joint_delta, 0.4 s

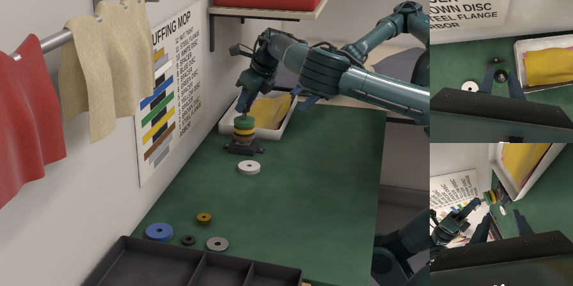R joints 104 69 -115 133 -135 21 -44, 448 -122 113, 59 66 -46, -31 -35 -89, 50. L joints 109 16 -104 82 91 -66 -132, 574 4 133, 40 -15 -90, -35 -94 0, 29. Torso joints 276. Base. Camera 229 1330 700, 28 -85 -44, -95 -30 -1

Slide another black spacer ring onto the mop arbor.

L482501491508478516514497 B500500500
